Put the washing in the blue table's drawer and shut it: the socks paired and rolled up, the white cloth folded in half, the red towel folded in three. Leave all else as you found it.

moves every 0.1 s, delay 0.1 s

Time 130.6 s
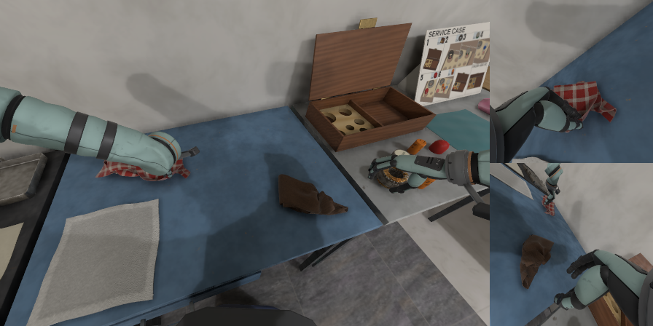C550 R583594310487598512429483569040t513513604i518565605m504565605e631528227 L439611333500600501569500428000t513468606i518457606m503458606e402522287 E502538

L482452494
L479451493
L479453493
L482460494
L486469495
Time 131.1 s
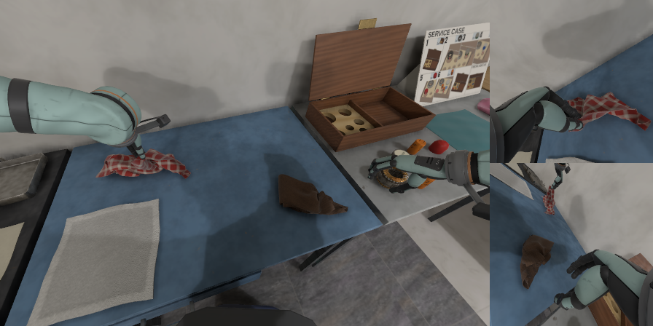C550 R583594310487598512429483569040t513513604i518565605m504565605e631528227 L430587331501600501569500428000t513468606i518457606m503458606e392513274 E502538

L492483497
L498494499
hold
L500499499
hold
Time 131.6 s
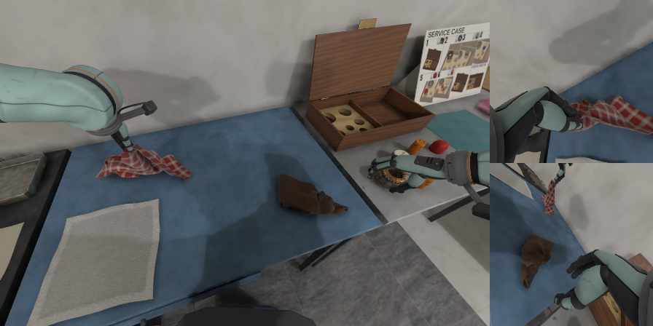C550 R583594310488598512429483569040t513513604i518565605m504565605e631528227 L428581330500600500569500428000t513468606i518457606m503458606e388511268 E502538

hold
hold
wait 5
L498484497502502501500e498494493
L496469495504506502500
L495456494506509502500
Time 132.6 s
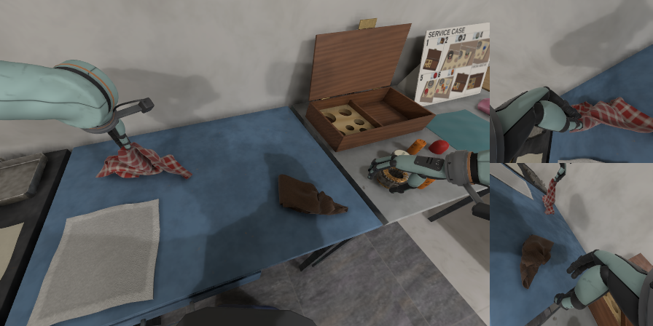C550 R583595310488598512429483569040t513513604i518565605m504565605e631528227 L427575329499600504566503425000t513468606i518457606m503458606e387510264 E502538

L495448493508510502500
L495445493508510502500
L496445494508511502500
L500446498509512503500
L503446500509512503500
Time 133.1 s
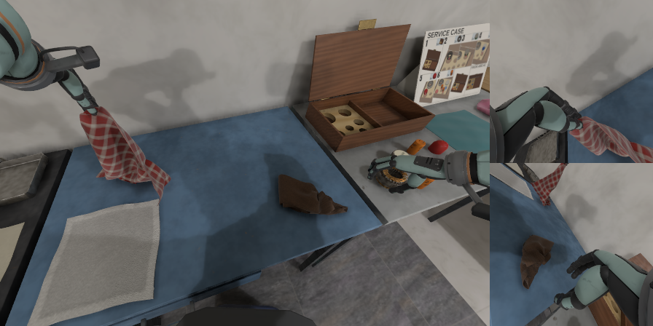C550 R583595310488598512429483569040t513513604i518565605m504565605e631529228 L425546327497598520548519415000t513468606i518457606m503458606e379510251 E502538

L507447503509513503500
L510448506510514503500
L513449508511514503500
L515449509512514503500
L515450510511514503500
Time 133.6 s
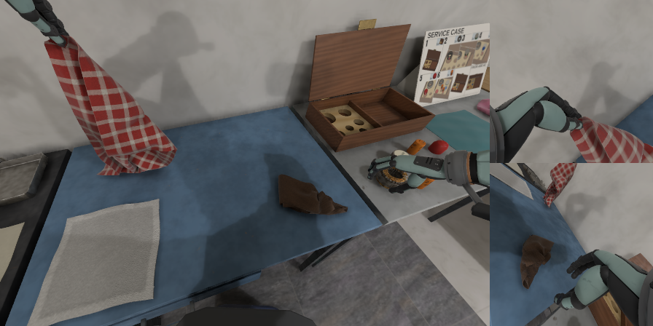C550 R583595310488598512429483569040t513513604i518565605m504565605e631528228 L431520331499593537526536410000t513468606i518458606m503458606e380508249 E502538

L515450511511514503500
L515450511511515503500
L515450510511515502500
L515450510512514502500
L514452510512514503500e512489509
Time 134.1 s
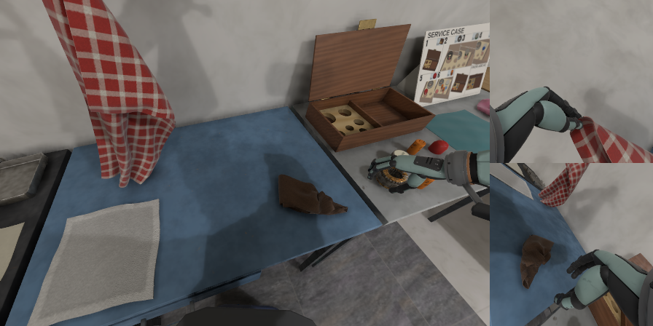C550 R583595310488598512429483569040t513513604i518565605m504565605e631528228 L440489339508583556497556417000t513468606i518458606m503458606e386502254 E502538

L512459509510512502500e512490508
L509468507507509501500
L505482503504505501500
L501494500
hold
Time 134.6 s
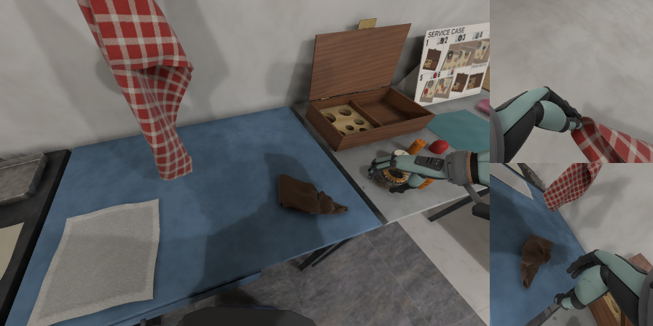C550 R583595310488598512429483569040t513513604i518565605m504565605e631528227 L445475342513577562483564425000t513468606i518458606m503458606e390498256 E502538

L499499499501500499500
L499499499
hold
hold
hold
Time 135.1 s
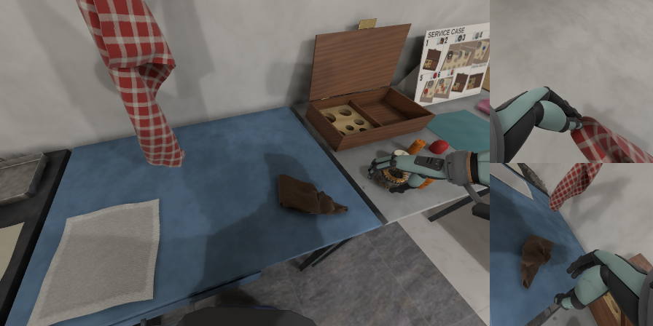C550 R583595310488598512429483569040t513513604i518565605m504565605e631528227 L445475343514576563484565425000t513468606i518458606m503458606e389499256 E502538

hold
hold
hold
hold
hold
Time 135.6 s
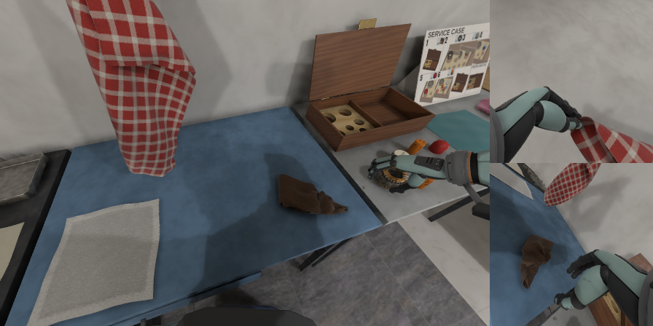C550 R583595310488598512429483569040t513513604i518565605m504565605e631528228 L445475343514576563484565425000t513468606i518458606m503458606e389499256 E502538

hold
B497501501
B490502505
B480503509
B471504513
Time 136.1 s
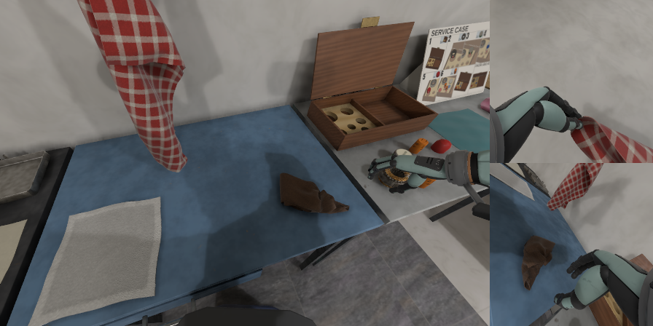C550 R582595310487599512429483569040t513513604i518565605m504565605e631528226 L445475342514577563484564425000t513468606i518458606m503458606e389499256 E502538

B463505517
B455507521
B448508524
B443508526
B439508528
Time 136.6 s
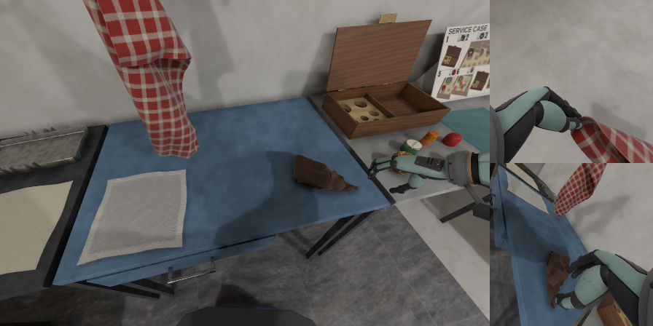C550 R583595310488599512429483569040t513513604i518565605m504565605e632528228 L445475342514576563484565425000t513468606i518458606m503458606e391499260 E502538

B436509530
B434510530
B434510530
B435509530
B437508530
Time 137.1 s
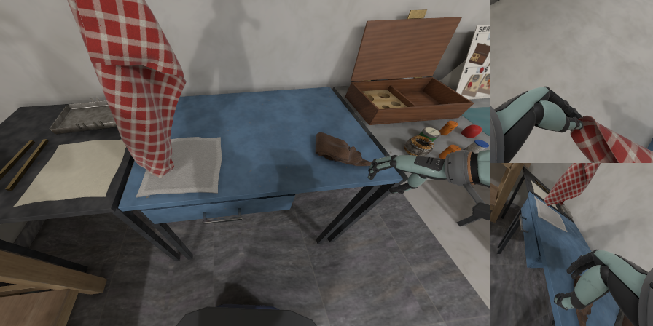C550 R583594310488598512429483568040t513513604i518565605m504565605e633528230 L445475342514576563484565426000t513468606i518458606m503458606e391499262 E502538

B440508528
B445508525
B451507522
B458506520
B466505516
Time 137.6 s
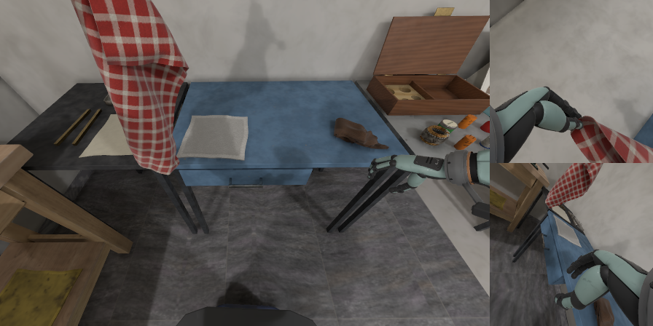C550 R583594311488598512429483569040t513513604i518565605m504565605e632529230 L445475343514576563484565426000t513468606i518458606m503458606e391499261 E502538

B475504512
B484503508
B492502503
hold
hold
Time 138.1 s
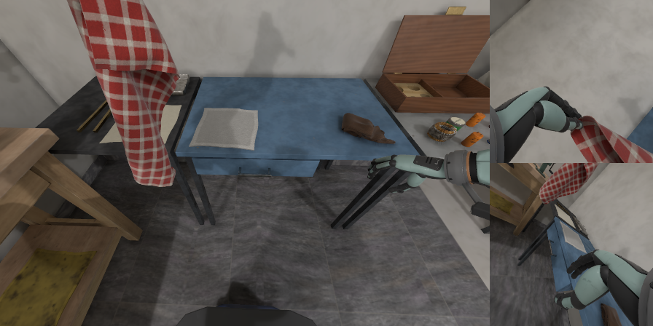C550 R583595311488598512429483569040t513513604i518565605m504565605e632529229 L445475343514576563484565426000t513468606i518458606m503458606e390499258 E502538

hold
hold
hold
hold
hold
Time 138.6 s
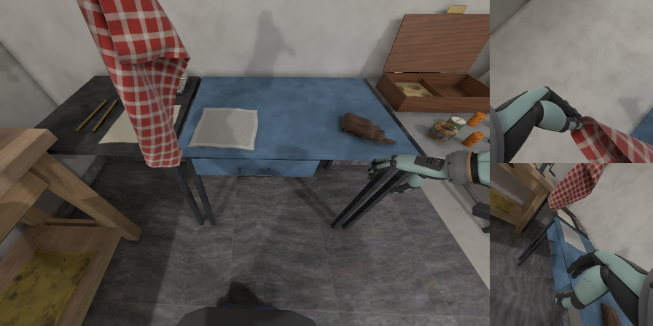C550 R583594310488598512429483568040t513513604i518565605m504565605e631528228 L445475342514576563484565426000t513468606i518458606m503458606e389499257 E502538

hold
hold
hold
hold
hold
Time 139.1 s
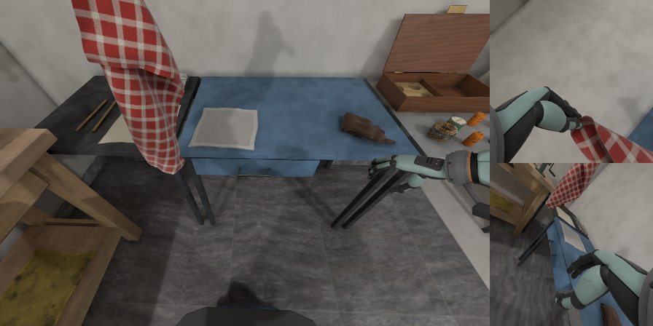C550 R583595310488598512429483569040t513513604i518565605m504565605e631528227 L445475343514576563484565425000t513468606i518458606m503458606e389499256 E502538

hold
R499501499
R498507500
R497514502499499499500
R496519504498499499500
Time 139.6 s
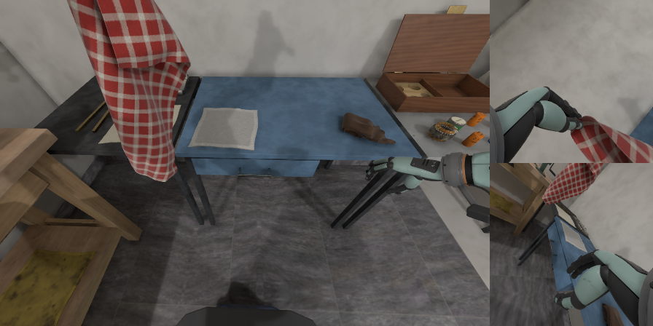C550 R582597311488599512429483568040t513513604i518565605m504565605e632530228 L445475343514576563484565425000t513468606i518458606m503458606e390499256 E502538

R493525506498499499500
R489532508e504542516
R485537510500500498500e501550516
R482540512500502497500e496554518
R476541515501503497500e490556520
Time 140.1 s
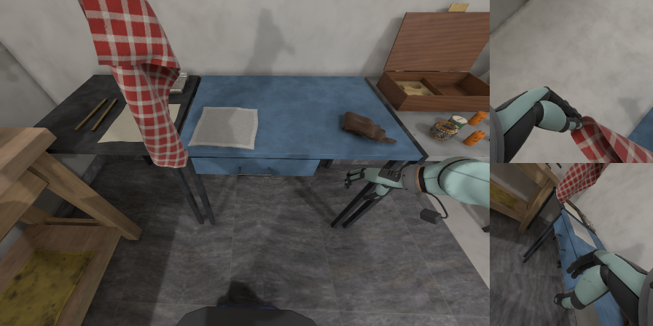C550 R576615315490599509428487568040t513513604i518565605m504565605e633550235 L445474342514576563484565426000t513468606i518458606m503458606e390499256 E502538

R469543517503504497500e483560522
R463541519504506497500e476562520
R457537521506509498500e469562518
R450532521508511500500e462560517
R445524520510511502500e455556515
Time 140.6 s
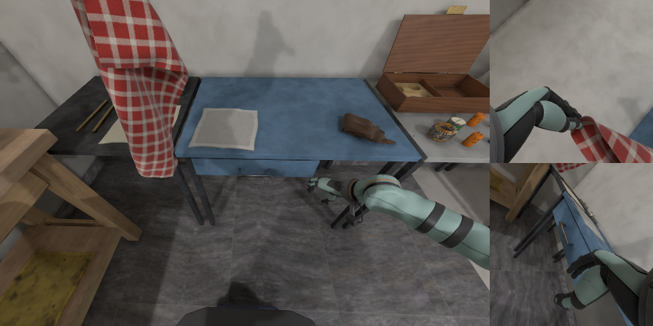C550 R557639327495599516436485575040t513513604i518565605m504565605e623583246 L445475343514576563484565425000t513468606i518458606m503458606e389499256 E502538

R442515520511513503500e450551512
R441507518512514504500e446546509
R442498514513515505500e444539506
R444489511514515507500e445532503
R448482509514514508500e447525501
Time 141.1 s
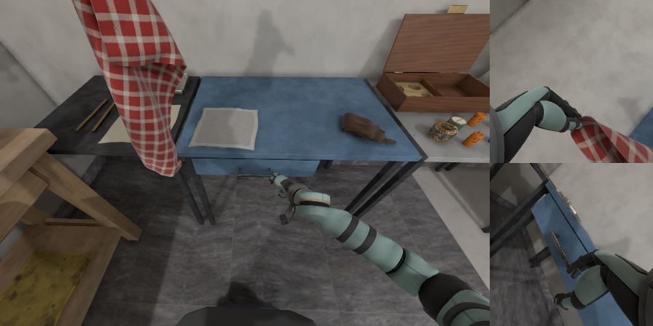C550 R522643339494591540462461584040t513513604i518565605m504565605e590612253 L445475342514576563484565425000t513468606i518458606m503458606e390499256 E502538

R455479506513513509500e450519499
R468478504511515508500e457513497
R489481504508519506500e466509496
R507487504505519504500e478506496
R512492503502515503500e487504497
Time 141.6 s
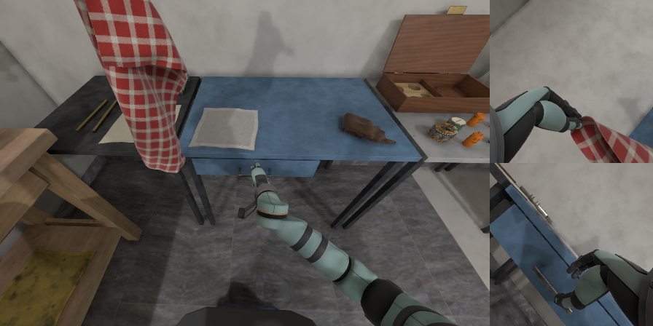C550 R509633342497583556492444583040t513513604i518565605m504565605e571619252 L445475342514576563484565425000t513468606i518458606m503458606e390499256 E502538

R510495501501509502500e493502499
R505498499501504500500e497500500
hold
hold
hold
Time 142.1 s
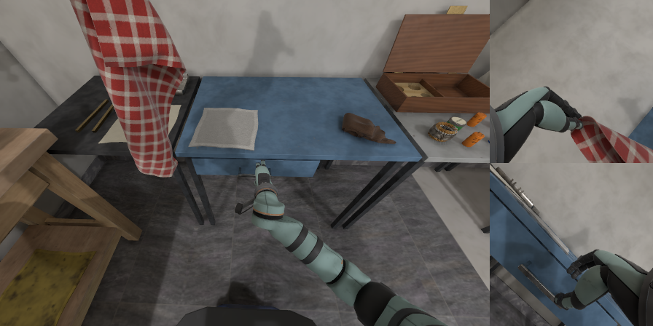C550 R512632343502582557503443582040t513513604i518565605m504565605e567620250 L445475342514576563484565425000t513468606i518458606m503458606e390499256 E502538

hold
hold
R501498500
R502498500
hold
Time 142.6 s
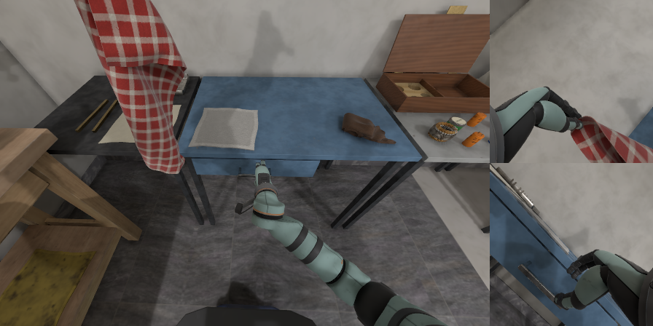C550 R513632343502582557503443582040t513513604i518565605m504565605e568620251 L445475342514576563484565425000t513468606i518458606m503458606e390499256 E502538

hold
hold
hold
hold
hold
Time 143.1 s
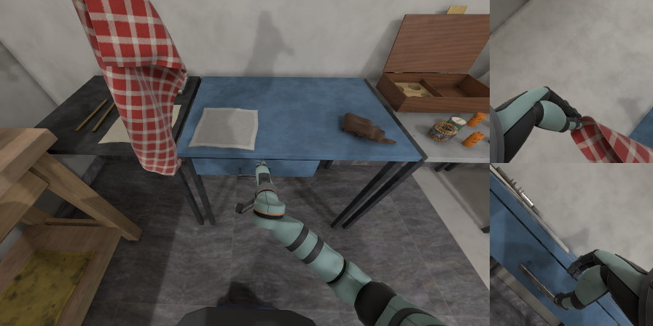C550 R513632343502582557503443582040t513513604i518565605m504565605e568620251 L445475342514576563484565425000t513468606i518458606m503458606e390499256 E502538

hold
hold
hold
hold
hold
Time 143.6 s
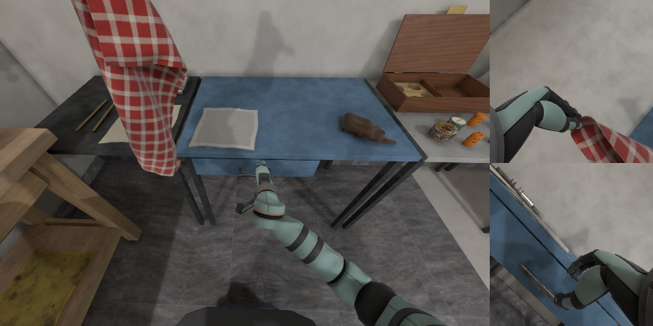C550 R513632343502582557503443582040t513513604i518565605m504565605e568620251 L445475342514576563484565425000t513468606i518458606m503458606e390499256 E502538

hold
hold
hold
hold
hold
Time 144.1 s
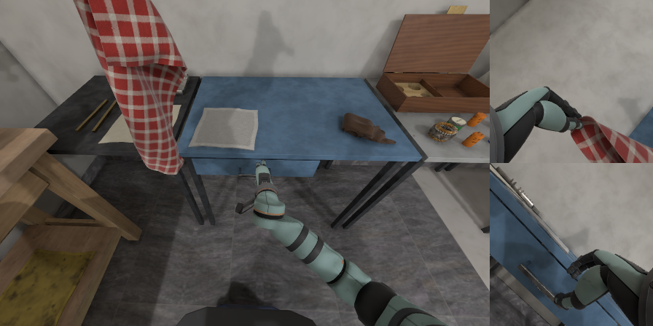C550 R513632343502582557503443582040t513513604i518565605m504565605e568620251 L445475342514576563484565425000t513468606i518458606m503458606e390499256 E502538

hold
hold
hold
hold
hold
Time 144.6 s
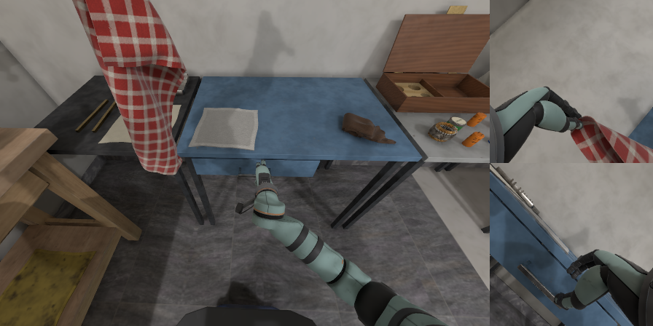C550 R513632343502582557503443582040t513513604i518565605m504565605e568620251 L445475342514576563484565425000t513468606i518458606m503458606e390499256 E502538

hold
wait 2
R501512509t500501500i500499500
R501525518500501501500
R501526519t500505500i500497500m500498500
R501523516t500501500i500499500m500499500
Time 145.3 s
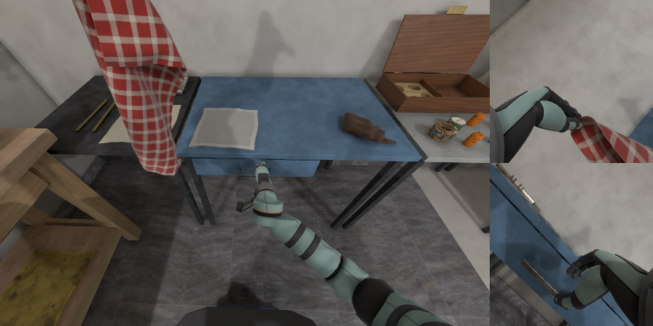C550 R513638348502582557504443582039t513513604i518565605m504565605e566619253 L445475343514576563484565425000t513468606i518458606m503458606e390499256 E502538

R501518513
R501513509
R501505504
hold
hold
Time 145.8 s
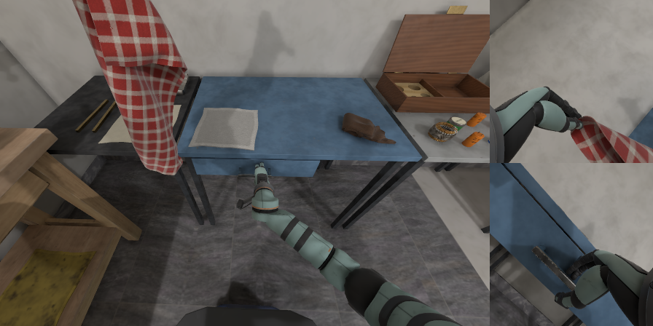C550 R513647354502582557504443582036t513515604i518564605m504562605e564617257 L445475342514576563484565426000t513468606i518458606m503458606e390499256 E502538

Rt500502500i500497500m500498500
Rt500505500i500495500m500496500
Ri500495500m500496500
Rt500505500i500495500m500496500
Rt500504500i500495500m500496500
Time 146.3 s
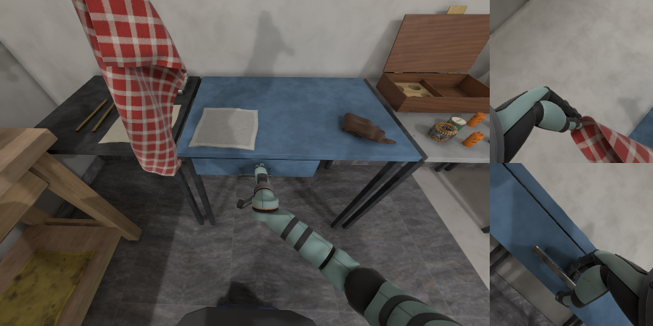C550 R513648354502582557504443582029t513518604i518560605m504559605e564617257 L445475343514576563484565425000t513468606i518458606m503458606e390499256 E502538

Rt500504500i500495500m500496500
R501499499t500504500i500495500m500496500
Rt500505500i500495500m500495500
Ri500495500
Rt500505500i500495500m500495500
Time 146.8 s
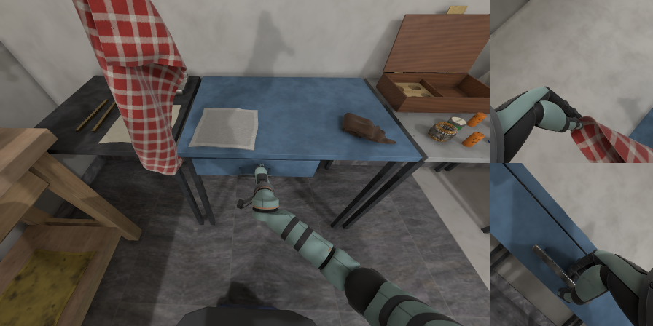C550 R513648354502582557504443582017t513523605i518553605m504553605e564617257 L445475342514576563484565425000t513468606i518458606m503458606e390499256 E502538

Rt500505500i500494500m500495500
Rt500505500i500494500m500495500
Rt500505500i500494500m500495500
Rt500500499i500495500m500495500
Rt500506498i499495498m500499499
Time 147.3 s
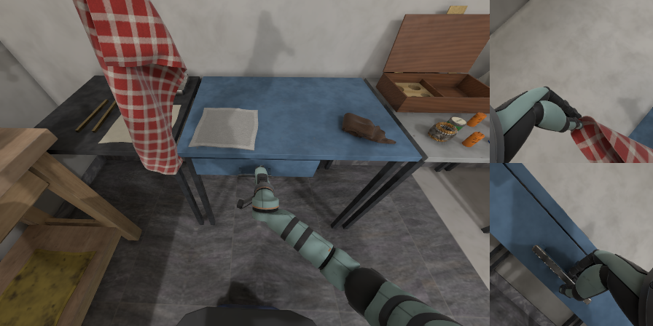C550 R513648354502582557504443582004t513529605i518546606m504545605e564617257 L445475342514576563484565425000t513468606i518458606m503458606e390499256 E502538

Rt502517493i498486493m500497497
Rt503528487i498480489m500494495
Rt504530485i498479488m500493496
Ri499483491
Rt504526487i499485492
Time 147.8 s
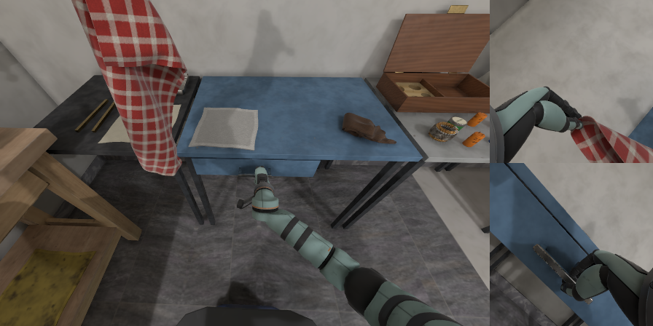C550 R513648354502582557504443582000t513533603i517541604m504542603e564617256 L445475342514576563484565425000t513468606i518458606m503458606e390499256 E502538

R501495497
R500495493e504499500
R500495487
R500495476t503524488i498482491m501494496
R499495465
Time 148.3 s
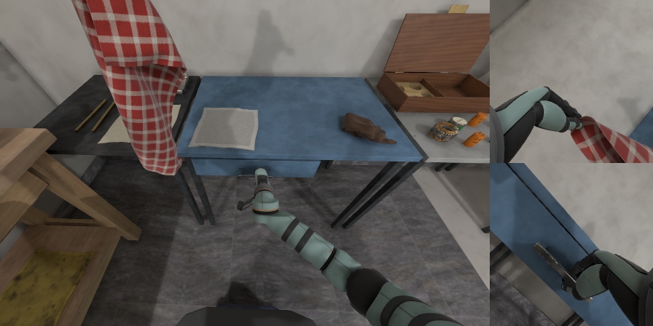C550 R513649350502582557504443582000t513535603i518543605m503542604e565619252 L445475342514576563484565425000t513468606i518458606m503458606e390499255 E502538

R498495457
R498495452e509512468
R498495450e510510467
R498495450
R498495450i498481490m499492495
